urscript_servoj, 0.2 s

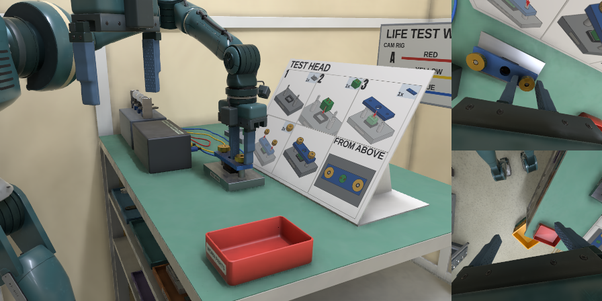R joints 104 6 -78 83 -77 105 -99, 415 42 1109, 0 0 -100, 0 100 0, 110. L joints -49 117 32 103 103 -67 -87, 428 387 919, 0 0 -100, 91 -42 0, 36. Torso joints 380. Base. Camera 776 -362 1178, -44 85 -29, 89 46 -1
servoj([1.8228, 0.1005, -1.3611, 1.4569, -1.3418, 1.8254, -1.7281]) # right
rq_move(0) # right
servoj([-0.8541, 2.0399, 0.5528, 1.8008, 1.8020, -1.1688, -1.5150]) # left
rq_move(171) # left
set_torso([0.380])
set_base([0.000, 0.000, 0.0000])

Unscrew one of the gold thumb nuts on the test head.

servoj([-0.8704, 2.0273, 0.5796, 1.8023, 1.7878, -1.1821, -2.0335]) # left
